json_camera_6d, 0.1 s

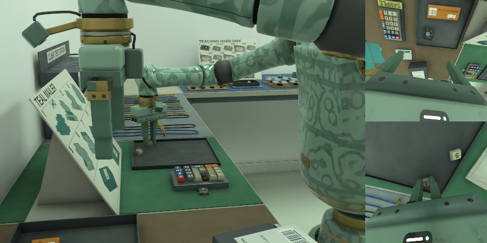R -108 64 1218, 0 96 27, -78 17 -60, 18. L -96 17 502, 0 96 27, -3 -27 96, 110. Base. Camera 408, 0 -96 -27
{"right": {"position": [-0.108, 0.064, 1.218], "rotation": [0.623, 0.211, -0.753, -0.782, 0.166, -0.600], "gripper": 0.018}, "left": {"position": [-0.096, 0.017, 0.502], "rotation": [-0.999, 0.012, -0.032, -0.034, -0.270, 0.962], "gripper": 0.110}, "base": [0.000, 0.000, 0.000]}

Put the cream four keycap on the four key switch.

{"right": {"position": [-0.106, 0.057, 1.212], "rotation": [0.623, 0.219, -0.751, -0.782, 0.166, -0.600], "gripper": 0.013}, "left": {"position": [-0.096, 0.017, 0.502], "rotation": [-0.999, 0.012, -0.032, -0.034, -0.271, 0.962], "gripper": 0.110}, "base": [0.000, 0.000, 0.000]}
